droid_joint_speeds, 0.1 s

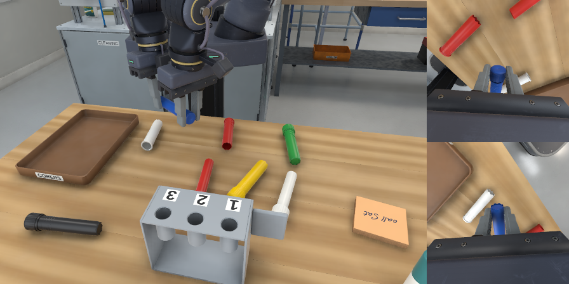R joints -30 50 -13 99 -11 35 -15, 474 -33 74, 7 7 -99, -71 71 0, 21. L joints 3 64 34 74 -49 67 -89, 543 36 73, -7 -7 -100, 71 -70 0, 26. Torso joints 533. Camera 1077 134 389, -81 -7 -58, -7 100 -2

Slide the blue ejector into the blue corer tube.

[0.00, 0.00, 0.00, 0.00, 0.00, 0.00, 0.00, 1.00, -0.01, 0.01, 0.00, -0.01, 0.00, 0.00, 0.00, 1.00, 0.000]
